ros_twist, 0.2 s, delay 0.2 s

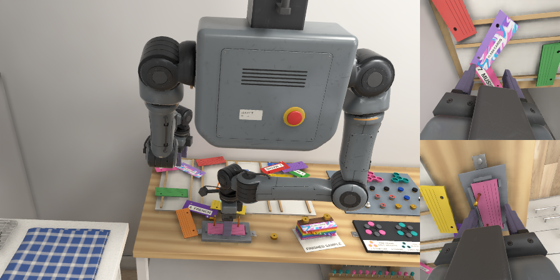R 137 47 799, 0 0 -100, -100 0 0, 62. L 495 232 829, 1 2 -100, -97 26 0, 62. Base. Camera -809 143 1692, 86 -2 -51, 0 -100 5

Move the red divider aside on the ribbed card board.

right_twist: {linear: {x: 0.053, y: -0.033, z: 0.102}, angular: {x: 0.00, y: 0.00, z: 0.06}}
right_gripper: {position: 0.062}
left_twist: {linear: {x: -0.003, y: -0.040, z: 0.000}, angular: {x: -0.06, y: -0.01, z: -0.45}}
left_gripper: {position: 0.062}
cmd_vel: {linear: {x: 0.000, y: 0.000}, angular: {z: 0.00}}
